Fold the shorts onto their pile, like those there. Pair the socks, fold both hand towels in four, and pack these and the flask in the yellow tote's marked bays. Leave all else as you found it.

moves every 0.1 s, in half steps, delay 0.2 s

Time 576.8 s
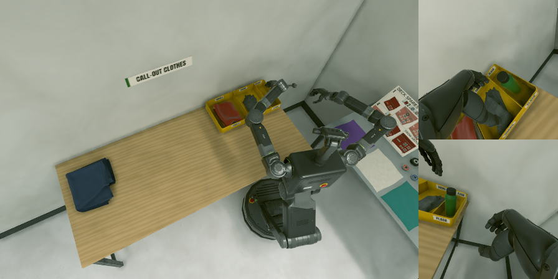C562 R705883539466594507474483595044t515517624i521576625m504576626r487576621l473578609e783837456 L628876545500600502511502401086t515504624i521403625m504403626r487402622l472403606e577834460

L476494460502496501500
L474498459500496500500
L474496459501494498500
L472496460503494499500
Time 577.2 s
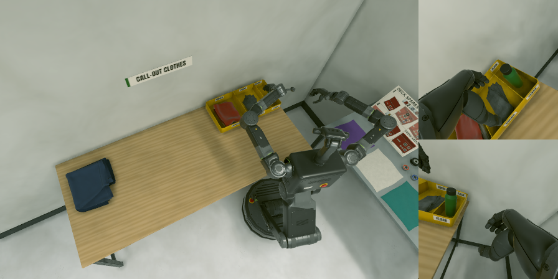C562 R705883539466594507474483595044t515517624i521576625m504576626r487576621l473578609e783836456 L623876536499600503515503401086t515504624i521403625m504403626r487402622l472403606e569832455

L472496460502496501500
L472496460502496501500
L472498460502494501500
L472498460502494501500
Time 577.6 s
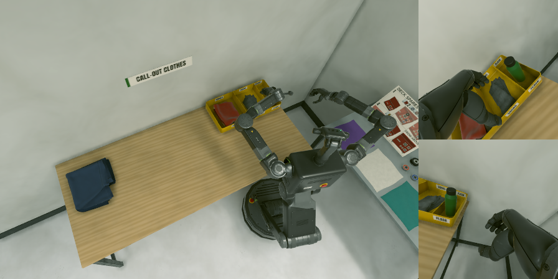C562 R705883539466594507474483595044t515517624i521576625m504576626r487576621l473578609e783836456 L618875529499600505518505402086t515504624i521403625m504403626r487402622l472403606e561832450

L472498460502496501500
L469496460503496499500e469496470
L468496462503494499500e469494467
L471498464
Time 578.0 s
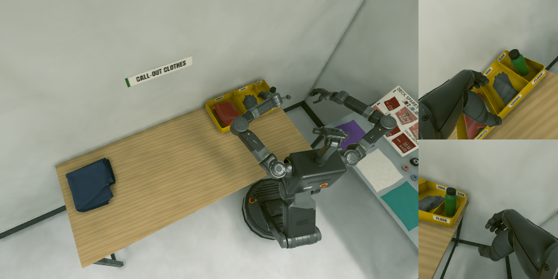C562 R705883539466594507474483595044t515517624i521576625m504576626r487576621l473578609e783837456 L612875521498600507522507403086t515504624i521403625m504403626r487402622l472403606e554831444

L473498468500496500500
L477498473
L483498479500498500500
hold
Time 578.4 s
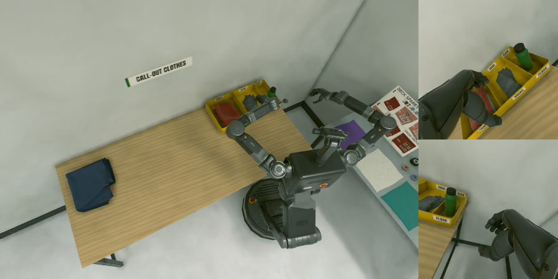C562 R705882539466594507474483595044t515517624i521576625m504576626r487576621l473578609e783837456 L606875514498600508525508404086t515504624i521403625m504403626r487402622l472403606e549832438

L496498495
hold
hold
hold
hold
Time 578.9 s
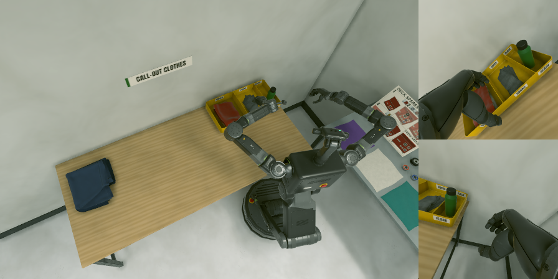C562 R705883539466594507474483595044t515517624i521576625m504576626r487576621l473578609e783837456 L604875513498600508526508404086t515504624i521403625m504403626r487402622l472403606e548832437

hold
L500498500
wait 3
R499496494t500498500i500502500m500502500r500502500l500502500 L497498491502498501500i500499500m500499500
R498496489r500503500l500503500 L493496486t500501500m500498500r500499500l500498499
R496494485t500496500i500504500m500504500r500504500l500504500 L490496479
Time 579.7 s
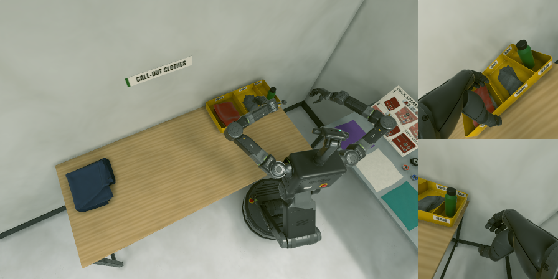C562 R705883539466594507474483595044t515517624i521576625m504576626r487577621l473579609e783837456 L605875513498600508526508404086t515504624i521403625m504403626r487402622l472403606e548832437

R495494482t500498500i500502500m500502500r500502500l500502500 L488496475t500501500i500499500r500498499l500497499
R494492479t500495500i500505500m500505500r500505500l500504500 L486496471503498499500
R494492477t500498500i500502500m500502500r500502500l500502500 L484496470t501501500i500498500m500498500r500498500l500498499
R494494477t500494500i500506500m500506500r500506500l500503500 L483496467
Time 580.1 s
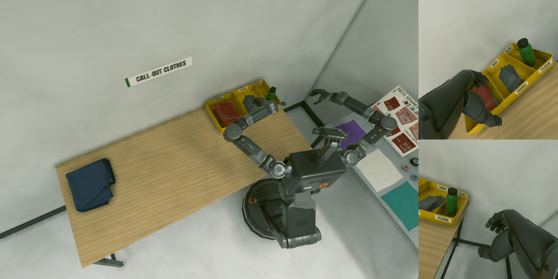C562 R704882536466594507474483595051t515514624i521580625m504580626r487580621l473583609e785837455 L602875509497600509527509404089t514505624i521401625m504401626r487401622l472401605e545832433

R494494477t500498500i500502500m500502500r500502500 L483494467500498500500t500502500i500498500r500499500l500499499
R493492478t500493500i500506500m500506500r500506500l500506499 L483494467502498501500i500499500
R494492479t500498500i500502500m500502500r500502500l500503500 L485496468502498501500t500502500i500499500m501498500r500499500l500498499
R496492478t500493500i500507500m500507500r500506500l500504499 L483496467l500500501e487494472
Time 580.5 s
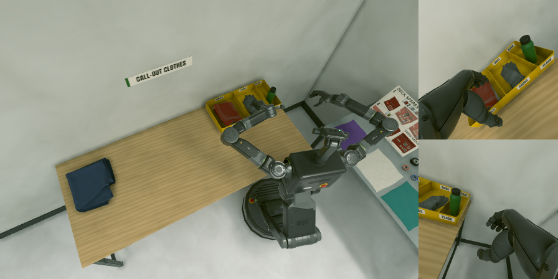C562 R703881531466594508474483595062t515508624i521586625m504585626r487586622l473588609e786837453 L599874502497599511528511405093t515507624i521399625m503400626r487399622l472400604e541833428

R495494475t500497500i500502500m500503500r500502500 L483496467500498500500t500501500i500499500m500498500r500498500l500499500e489494473
R494494477t500493500i500507500m501507500r500507500l500506498 L486496467502498501500
R494492477t500497500i500503500m501503500r500503500l500503499 L486496467502498501500t500501500i500499500m500498500r500498500l500497499
R496492478t500493500i500507500m500507500r500508500l499507497 L483496467
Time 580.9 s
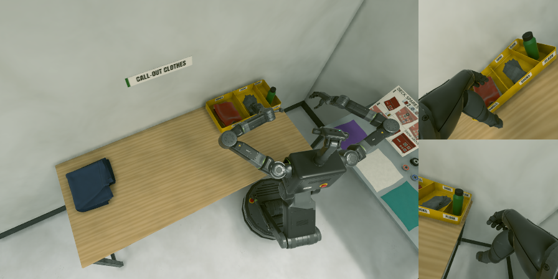C562 R702880527466594508474483595073t515503625i521590625m504591626r487591622l473592608e787838451 L596874496497599511530512405096t515509624i521397625m504398626r487397622l472400604e538833422

R496492478t500497500i500503500m500503500r500503500l499504498 L482496469500498500500t500501500i500499500r500498500l500498499
R496494478t500493500i500506500m500507500r500507500l500506497 L483496467500496500500t500501500
R493494478t500496500i500503500m500503500r500503500l500503499 L487494470502498501500t500502499i500498499m500498499
R494494479t500494499i500506499m500506499r501506500l500505498 L486494471502498501500
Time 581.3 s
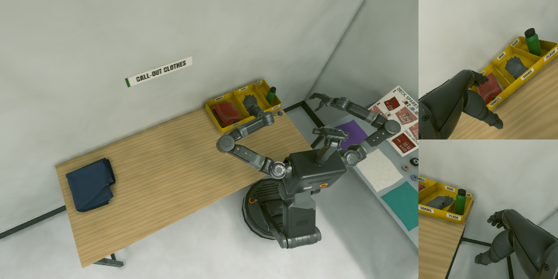C562 R701879522466594508474483595088t515495625i521599626m504598626r487599622l472599605e788838449 L592873489496599512531513406096t515510624i521396625m504396626r487395622l472396603e535834416

R496494481t500497499i500503499l500502499 L486496474m500499500r500499500l500499500
R496496485t500496499i500503499m500505500r500505500l500503498 L490498479
R498496489 L494498484
Rr500501500 L497498491
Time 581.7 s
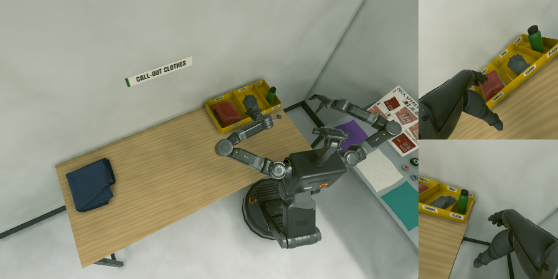C562 R700878519466594508474483595096t515490624i521604625m504604625r488605622l472603603e789838448 L590873483495599513532514406096t515512623i521395624m504394625r487393622l472397603e533835411

R499498497i500501500
hold
hold
hold
hold
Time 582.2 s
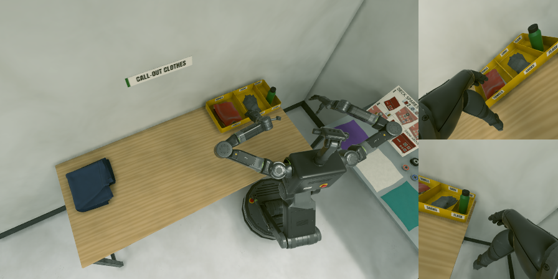C562 R700878518466594507474483595096t515488623i521605624m504606626r488606622l473601604e789838448 L589872482495599513532513406096t515512623i521395624m504394625r487393622l472397603e533836410

R500498500
R502500501 L500500500
hold
L500498500
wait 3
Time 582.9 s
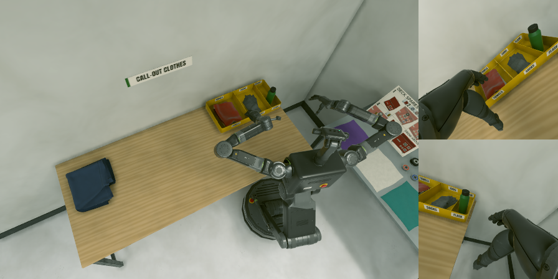C562 R700878518466594507474483595096t515488623i521605624m504606626r488606622l473601604e789839448 L589873482495599513532513406096t515512623i521395624m504394625r487393622l472397603e533836410

hold
hold
hold
hold
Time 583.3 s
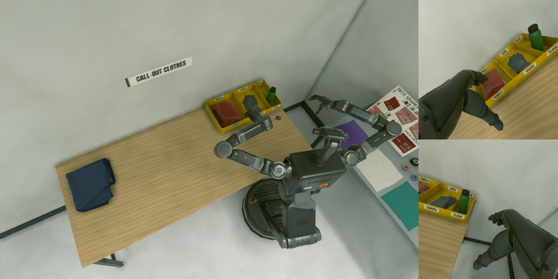C562 R700878518466594507474483595096t515488623i521605624m504606626r488606622l473601604e789839448 L589872482495599513532513406096t515512623i521395624m504394625r487393622l472397603e533836410

hold
hold
hold
hold
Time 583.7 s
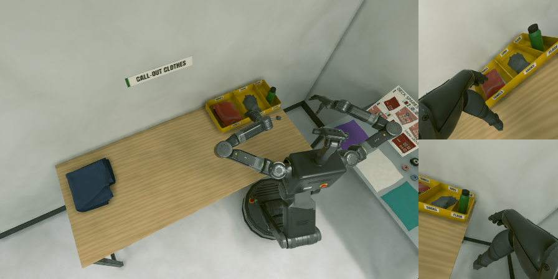C562 R700878518466594507474483595096t515488623i521605624m504606626r488606622l473601604e789839448 L589872482495599513532513406096t515512623i521395624m504394625r487393622l472397603e533836410

done
